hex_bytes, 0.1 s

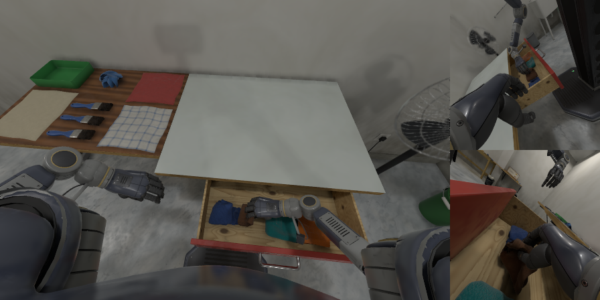R 110 742 153, -43 90 4, -90 -43 8, 3, tips 19 40 123, 22 59 126, 4 58 126, -12 52 122, -27 54 109. L -246 540 162, 14 99 -1, -99 14 8, 46, tips 15 -16 124, 21 -77 125, 4 -77 125, -13 -78 122, -27 -79 110. Base. Head 5 57. Camera 1432, 0 84 54, 100 0 0

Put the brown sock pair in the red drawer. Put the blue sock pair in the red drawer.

8047AE8247DA800802FFF800800800800800800800800800800800800800800800800800800800800800850800800800800800800800800800800800800800800800800800800800800
